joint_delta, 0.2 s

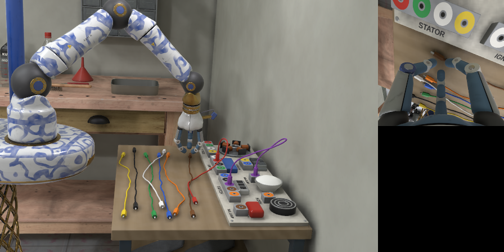R joints -47 48 -26 94 44 45 83, 500 292 39, -2 21 -98, 5 -98 -21, 22, tips 0 -19 147, 16 10 146, -16 9 147. Torso joints 530. Base. Camera 665 -1264 562, -10 96 -27, 99 13 6

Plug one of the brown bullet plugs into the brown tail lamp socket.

R505516508486506493494501t500500500i501500500m500500500 B500500500
